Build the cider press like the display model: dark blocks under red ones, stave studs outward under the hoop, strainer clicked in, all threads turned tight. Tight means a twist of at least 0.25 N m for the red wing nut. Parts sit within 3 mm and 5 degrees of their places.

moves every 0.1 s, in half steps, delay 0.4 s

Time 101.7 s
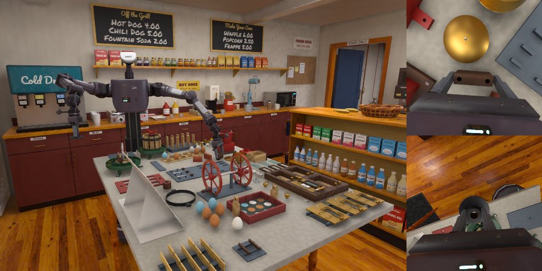C513 R296588641500600500478500598033e254502701 L532651724517598491451500413085e474537771

hold
hold
hold
hold
hold
hold
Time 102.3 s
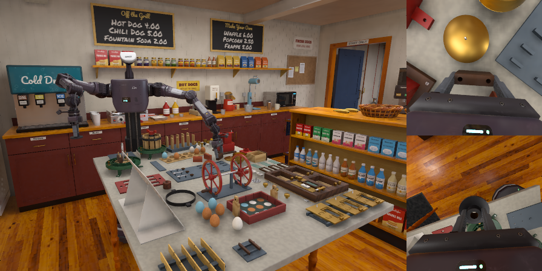C513 R296588641500600500478500598033e254502701 L532651724517598491451500413083e474536772

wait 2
L498472501
L497444502
L488416500501502502500
L480396498501506502500
L464386492501512502500
L447390486503518501500
L427404477504526502500
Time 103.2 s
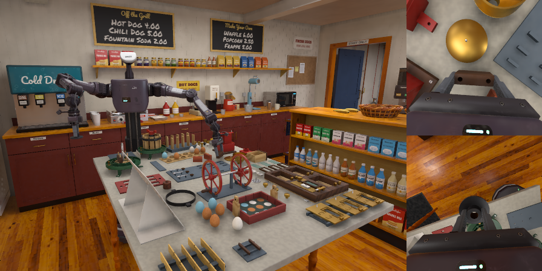C513 R296588641500600500478500598033e254502701 L532645724517598491451500413083e476533775

Re507502496 L409420471505532504500e499476514
L396442468507536503500
L386460464507540503500
L381478463505542504500
L380490461505544504500
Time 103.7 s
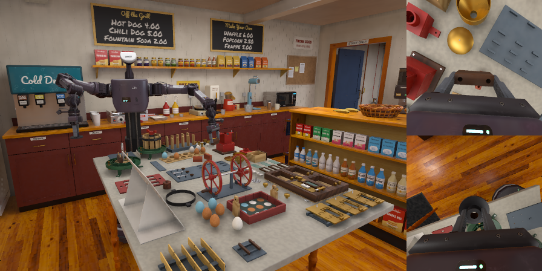C513 R296588642500600500478500598033e254502701 L521617721515598490439501421083e478522790

L379496464504544502500
L379498464502544503500e496486451
L379498464502542503500
L381496463502542503500
L379500464500544504500
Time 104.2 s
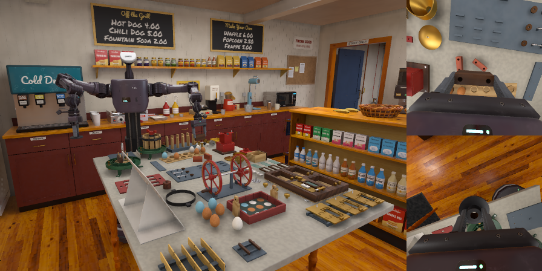C513 R296588641500600500478500598033e254502701 L490608710509599491414503449083e478519788

L379498464500544504500
L382498465500542504500e477486420
L381498463499542503500e470486417
L381498463498542504500e462488415
L381498463498544504500
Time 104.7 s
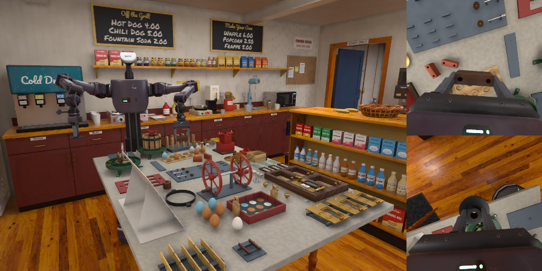C513 R296588641500600500478500598033e254502701 L457608700502600490401501489083e476516774

L384496464498544504500
L382498465498542504500
L384498464495542503500
L385498465495542503500
L384498464495542503500
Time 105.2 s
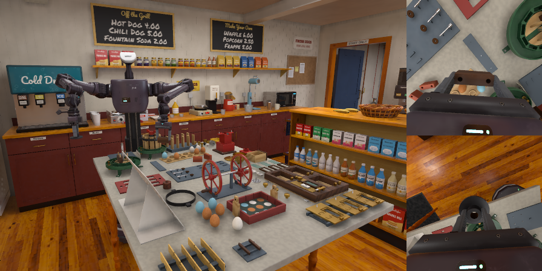C513 R296588641500600500478500598033e254502701 L424608689495599491405498530083e467513752

L384498464495542503500e417498434
L387498466493542504500e419496444
L396498468493538504500
L417510476495530503500
L441522485497522502500
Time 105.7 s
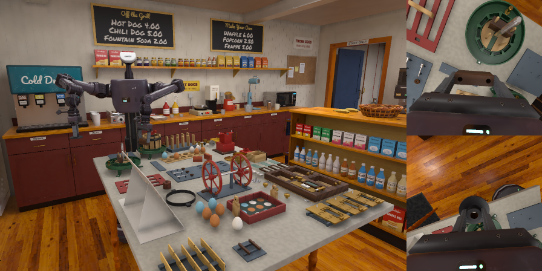C513 R295588641500600500478500598033e254502701 L391608678489599491425497566083e450513732

L471532492497512502500
L492536498
L502522503
hold
hold
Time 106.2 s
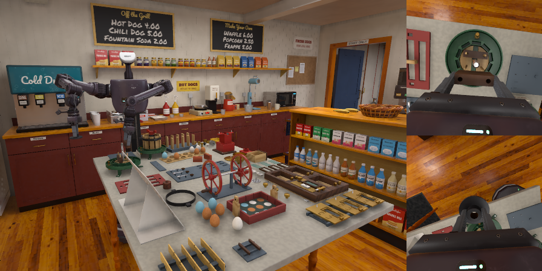C513 R295589641500600500478500598033e254502701 L365611670484598492450499586083e430514720

hold
hold
L501498502
hold
hold
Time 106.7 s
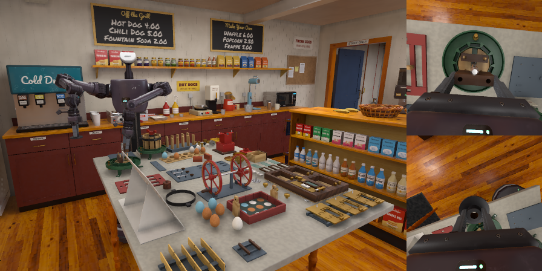C513 R296588641500600500478500598033e254502701 L364616669483598491451500587083e429518719

hold
hold
L503498505
L506500506
hold
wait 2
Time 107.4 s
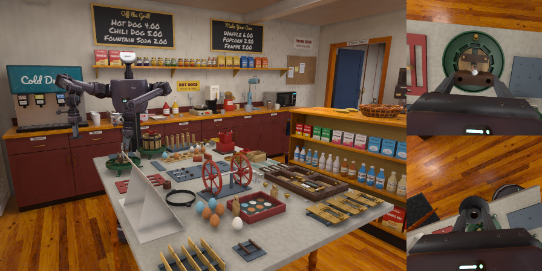C513 R295588641500600500478500598033e254502701 L363616669483598491451500587083e429518719

L502506503499502498500
L502512503
L502514503
L502514503
L502522503
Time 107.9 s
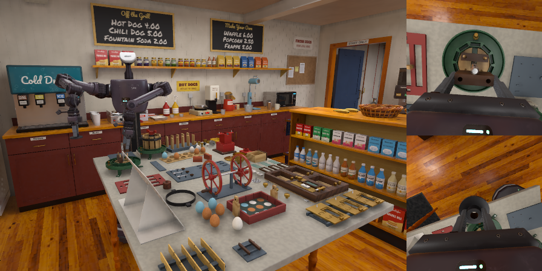C513 R295588641500600500478500598033e254502701 L364616670483598491451500587083e429518719

L502532503
L502540503
L502544503
L501540502
L502532503
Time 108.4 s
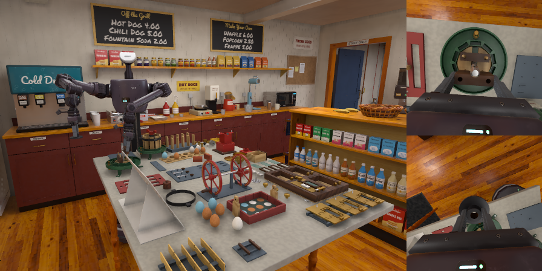C513 R295588641500600500478500598033e254502701 L364621670484598491452500588083e428520719

L502522503
L500514504
L500506504
L502500503
hold
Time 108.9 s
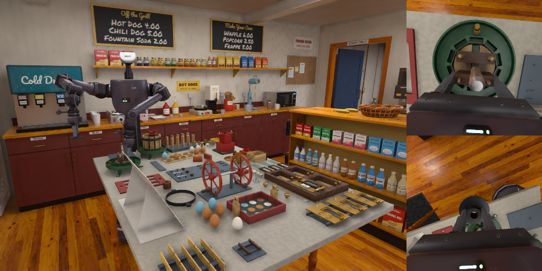C513 R295589641500600500478500598033e254502701 L364632669484598491452500588083e426527718

hold
L502500503500500500510
hold
hold
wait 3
L502484503
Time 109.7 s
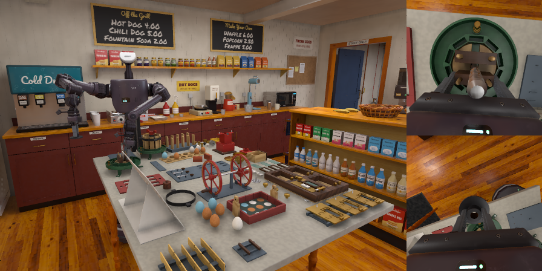C513 R295588641500600500478500598033e254502701 L364634670483598491452500588083e426528718

L502460503
L505440504
L511430507500496500500
L533440512502492499497
L563466522503486498500
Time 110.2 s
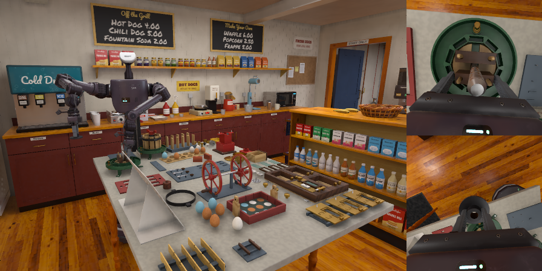C513 R295589641500600500478500598033e254502701 L364632670483598491452500588093e426528718

L589484530506478499500
L612494537506474499500
L621500540506472499500e575488550
L622500542508470498500
L621498540508470498500
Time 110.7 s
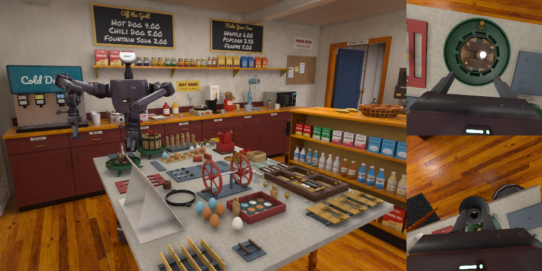C513 R295589641500600500478500598033e254502701 L374619673485598491445499583090e435519722

L621500540507472496500
L622500542507472496500
L622500542505470497500
L622500542505470497500
L622498542505470497500
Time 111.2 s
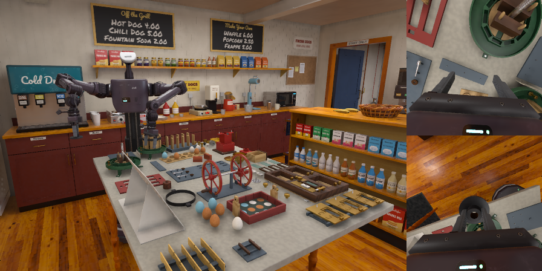C513 R295588641500600500478500598033e254502701 L407619683489599494424496564090e456516737

L623498539505470497500e526494554
L621500540504470495500
L620498539504470495500
L618498540504472495500
L616506539504472495500
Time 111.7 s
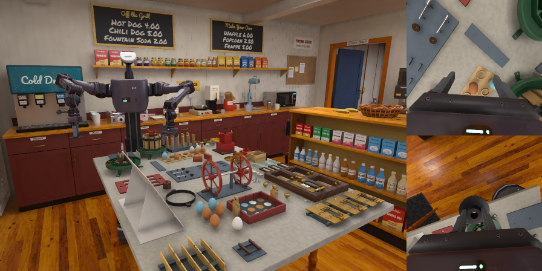C513 R296588641500600500478500598033e254502701 L441619694493600496408495540090e470516757

L606520535504474495500
L589538530502478496500
L566554523502484496500
L544562518501490497500
L524566509499494498500
